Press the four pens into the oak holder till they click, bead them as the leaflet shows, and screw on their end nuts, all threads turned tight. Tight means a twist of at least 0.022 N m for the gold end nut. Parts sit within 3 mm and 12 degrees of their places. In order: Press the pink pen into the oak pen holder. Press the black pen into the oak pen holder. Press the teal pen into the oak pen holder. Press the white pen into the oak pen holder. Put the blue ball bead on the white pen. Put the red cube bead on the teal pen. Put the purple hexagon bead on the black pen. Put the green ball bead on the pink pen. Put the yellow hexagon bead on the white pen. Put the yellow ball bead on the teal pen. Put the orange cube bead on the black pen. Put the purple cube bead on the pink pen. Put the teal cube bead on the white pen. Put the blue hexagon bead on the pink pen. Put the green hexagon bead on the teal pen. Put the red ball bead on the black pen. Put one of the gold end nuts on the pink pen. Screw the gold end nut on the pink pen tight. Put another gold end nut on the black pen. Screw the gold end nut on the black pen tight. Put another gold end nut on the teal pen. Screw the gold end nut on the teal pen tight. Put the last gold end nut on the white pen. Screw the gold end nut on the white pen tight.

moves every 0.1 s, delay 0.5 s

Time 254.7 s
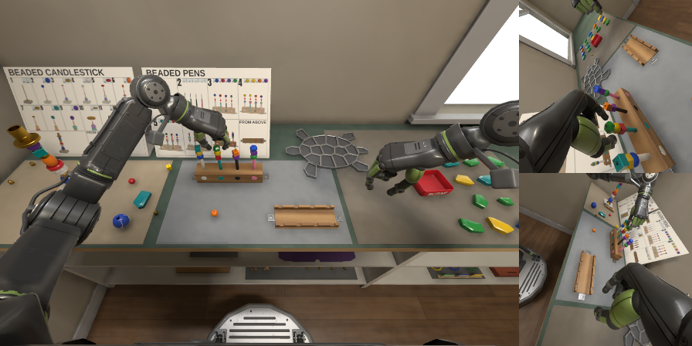C550 R570595320500600499406500535016t515525624i515569625m507543574r490540566l479539559e632550251 L469604362501597524400501498017t514476624i515431625m507456570r491460563l479461557e409586295 E500550

L462493467497483498500r500500501
L459501473496483498500
L458506483495483497500
L456513494496482497500
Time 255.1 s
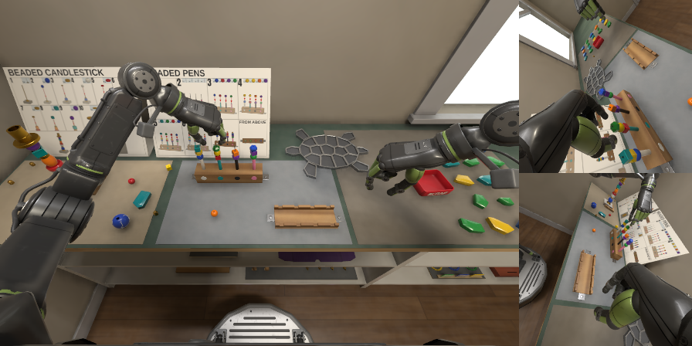C550 R570595320500600499406500535016t515525624i515569625m507543574r490540566l479539559e632550250 L465596359499597524400500495019t515477624i515429625m507457573r491460565l478461559e407583296 E500550

L454518502496482498500
L454521507496483498500
L454522509496484498500
L454522510497483498500
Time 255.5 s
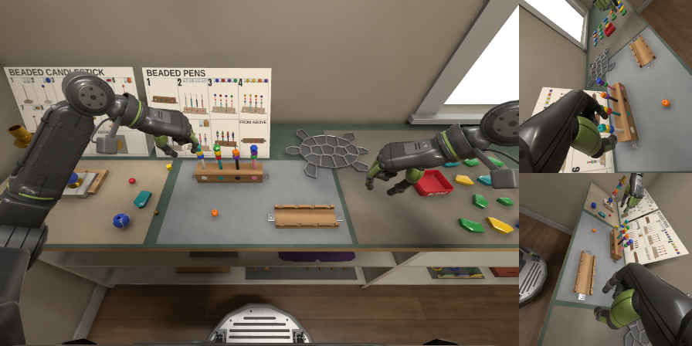C550 R570594320500600500406500535016t515525624i515569625m507543574r490540566l479539559e632550251 L449594346497598518405502470019t515477624i515429625m507457574r490460566l478461559e392585283 E500550

L453522510497483498500
L454522509497483498500
L454522510497483498500
L456523510496483498500
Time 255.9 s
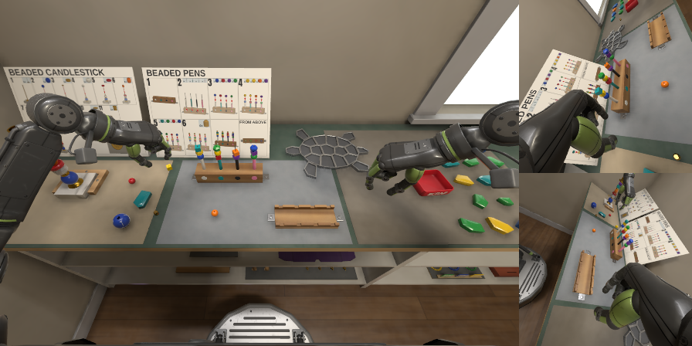C550 R570595320500600499406500535016t515525624i515569625m507543574r490540566l479539559e632550251 L428603348497599511416503445019t515477624i515429625m507457574r490460566l478461559e383585270 E500550

L458524509496483498500
L471525506498489499500
L487524502500496500500
L497518500
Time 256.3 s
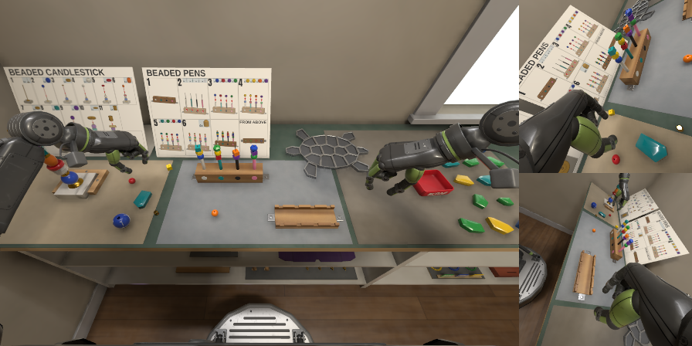C550 R570594320500600499406500535016t515525624i515569625m507543574r490540566l479539559e632550251 L408613352498600505433502425019t515477624i515429625m507457574r490460566l478461559e380585263 E500550

L500511499
L501505499
hold
hold
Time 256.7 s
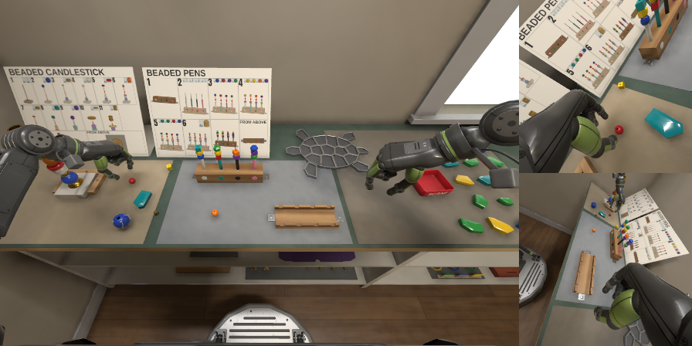C550 R570594320500600499406500535016t515525624i515569625m507543574r490540566l479539559e632550251 L393625355500600500450500414019t515477624i515429625m507457574r490460566l478461559e380586262 E500550

hold
hold
hold
L501498500
